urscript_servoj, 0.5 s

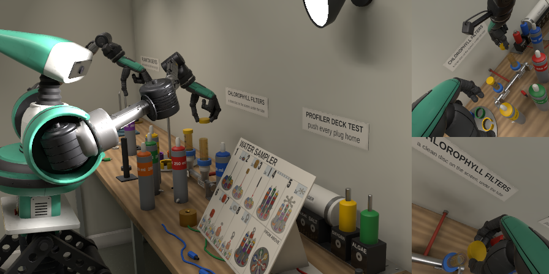R joints 112 -8 -85 57 67 -93 78, 566 131 273, -2 2 -100, 97 -25 -2, 31, tips 16 23 124, 24 68 125, 6 69 125, -10 43 56, -22 41 51. L joints 135 90 -87 114 103 -90 9, 395 356 354, 1 0 -100, -94 34 -1, 62, tips 16 -8 124, 24 -86 126, 6 -86 126, -10 -40 66, -21 -39 60. Torso joints 254. Base. Camera -124 -1476 623, 38 89 -23, 91 -40 -4
servoj([1.9621, -0.1481, -1.4819, 1.0006, 1.1643, -1.6292, 1.3678]) # right
rq_move(173) # right
set_thumb([0.016, 0.023, 0.124]) # right
set_index([0.024, 0.068, 0.125]) # right
set_middle([0.006, 0.069, 0.125]) # right
set_ring([-0.010, 0.043, 0.056]) # right
set_little([-0.022, 0.041, 0.051]) # right
servoj([2.3536, 1.5632, -1.5200, 1.9858, 1.7996, -1.5737, 0.1518]) # left
rq_move(89) # left
set_thumb([0.016, -0.008, 0.124]) # left
set_index([0.024, -0.086, 0.126]) # left
set_middle([0.006, -0.086, 0.126]) # left
set_ring([-0.010, -0.040, 0.066]) # left
set_little([-0.021, -0.039, 0.060]) # left
set_torso([0.254])
set_base([0.000, 0.000, 0.0000])

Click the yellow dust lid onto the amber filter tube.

servoj([1.8520, -0.0148, -1.4845, 1.1501, 1.2362, -1.5021, 1.4732]) # right
rq_move(212) # right
set_thumb([0.018, 0.043, 0.119]) # right
set_index([0.022, 0.059, 0.123]) # right
set_middle([0.006, 0.059, 0.122]) # right
set_little([-0.021, 0.041, 0.052]) # right
servoj([2.3553, 1.5663, -1.5182, 1.9875, 1.8009, -1.5756, 0.1510]) # left
set_index([0.024, -0.085, 0.126]) # left
set_ring([-0.010, -0.040, 0.065]) # left
set_base([0.000, 0.000, 0.0002])
